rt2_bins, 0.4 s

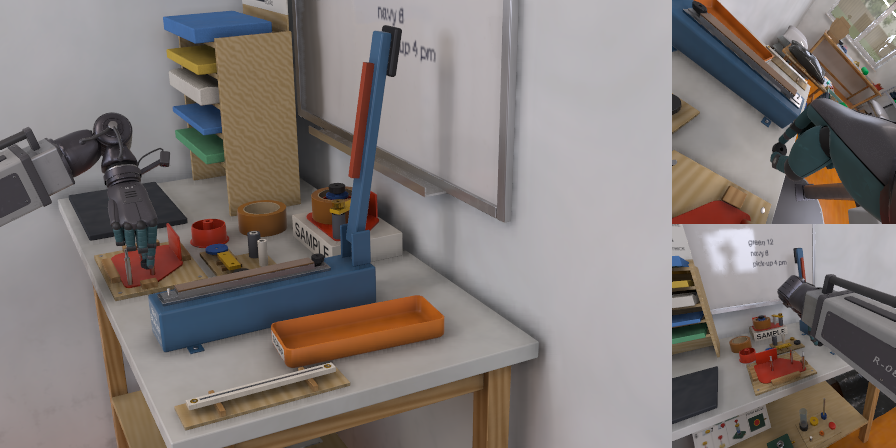R 490 -243 873, 0 -1 -100, -41 -91 0, 1, tips 16 32 122, 16 63 122, 7 32 71, -8 29 65, -17 31 58. Base. Camera -313 -1432 1444, 69 63 -35, 66 -75 -4

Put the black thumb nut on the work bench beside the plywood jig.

0 129 129 82 128 128 128 255 128 128 128 128 128 128 128 128 127 128 128 128 128 128 128 128 128 128
